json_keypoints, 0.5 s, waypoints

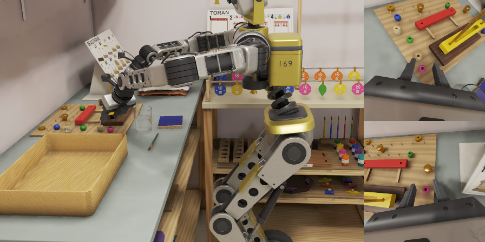R 605 -207 67, 66 18 -73, 27 -96 0, 44. L 549 144 66, 49 -47 -73, -70 -72 0, 43. Base. Camera 89 1804 591, 12 -94 -31, -99 -11 -4
{"right": {"points": [526.3, -229.0, 154.7, 596.5, -176.4, 66.8, 613.8, -237.6, 67.1]}, "left": {"points": [490.4, 201.0, 154.0, 527.4, 121.3, 66.3, 571.5, 167.0, 66.4]}, "base": [0.0, 0.0, 0.000]}

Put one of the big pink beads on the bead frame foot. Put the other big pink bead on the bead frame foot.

{"right": {"points": [525.7, -227.6, 115.2, 595.9, -175.0, 27.4, 613.3, -236.2, 27.6]}, "left": {"points": [489.4, 202.3, 114.8, 526.5, 122.6, 27.1, 570.5, 168.3, 27.2]}}
